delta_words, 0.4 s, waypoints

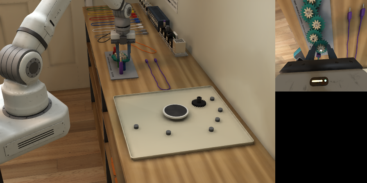R -74 756 1670, 0 100 1, 100 0 6, 39. Base. Camera 837, 0 49 87, 100 1 0

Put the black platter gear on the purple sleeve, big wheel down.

R right 4 up 23 near 5 tipaway 0 B500500500
